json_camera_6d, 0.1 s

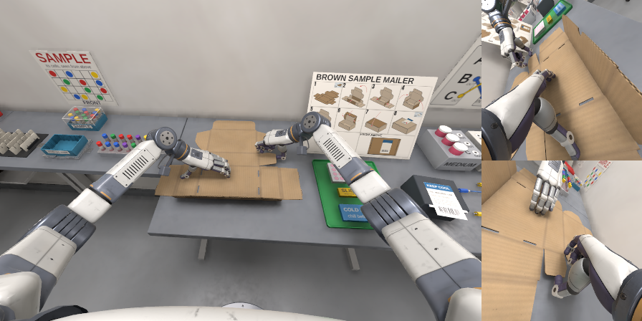R 110 -18 795, -11 60 79, -93 -34 12, 31, tips 15 14 108, 16 77 107, 6 44 74, -10 40 66, -22 39 60. L -128 65 757, 2 63 78, -100 5 -1, 96, tips 15 37 105, 21 -130 107, 4 -130 108, -13 -131 104, -30 -124 85. Base. Head 3 50. Camera 619, 0 -64 -77
{"right": {"position": [0.110, -0.018, 0.795], "rotation": [-0.340, 0.725, -0.599, -0.934, -0.335, 0.125], "gripper": 0.031, "thumb": [0.015, 0.014, 0.108], "index": [0.016, 0.077, 0.107], "middle": [0.006, 0.044, 0.074], "ring": [-0.010, 0.040, 0.066], "little": [-0.022, 0.039, 0.060]}, "left": {"position": [-0.128, 0.065, 0.757], "rotation": [0.050, 0.776, -0.629, -0.998, 0.054, -0.013], "gripper": 0.096, "thumb": [0.015, 0.037, 0.105], "index": [0.021, -0.130, 0.107], "middle": [0.004, -0.130, 0.108], "ring": [-0.013, -0.131, 0.104], "little": [-0.030, -0.124, 0.085]}, "base": [0.000, 0.000, 0.000], "head": [0.061, 0.878]}

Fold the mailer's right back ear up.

{"right": {"position": [0.097, -0.027, 0.786], "rotation": [-0.342, 0.722, -0.602, -0.933, -0.339, 0.123], "gripper": 0.028, "thumb": [0.018, 0.017, 0.106], "index": [0.016, 0.077, 0.108], "middle": [0.006, 0.044, 0.074], "ring": [-0.010, 0.040, 0.066], "little": [-0.021, 0.039, 0.060]}, "left": {"position": [-0.131, 0.075, 0.765], "rotation": [0.033, 0.767, -0.641, -0.999, 0.029, -0.017], "gripper": 0.096, "thumb": [0.013, 0.032, 0.110], "index": [0.021, -0.130, 0.107], "middle": [0.007, -0.122, 0.114], "ring": [-0.013, -0.131, 0.104], "little": [-0.031, -0.125, 0.083]}, "base": [0.000, 0.000, 0.000], "head": [0.061, 0.878]}
